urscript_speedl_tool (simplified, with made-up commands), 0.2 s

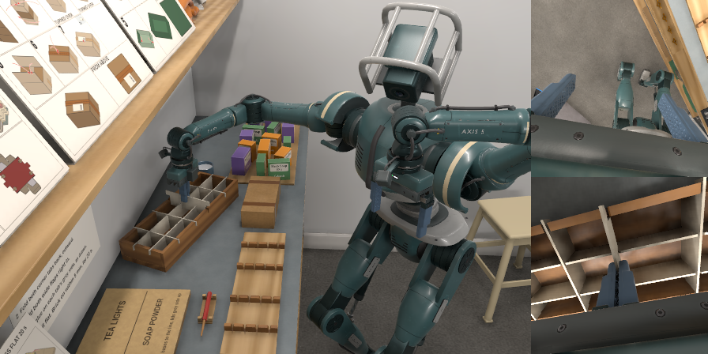R -281 853 1379, -4 100 1, 42 0 91, 2. L 258 601 872, 0 100 0, -60 0 80, 110. Base. Camera 943, -1 49 87, 100 3 0

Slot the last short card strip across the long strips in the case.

right: speedl(in_tool([0.006, -0.003, 0.024, -0.02, -0.08, -0.02]), a=5)
right: rq_move(255)
left: speedl(in_tool([0.000, 0.000, 0.000, 0.00, 0.00, 0.00]), a=5)
left: rq_move(0)
set_base([0.000, 0.000, 0.00])
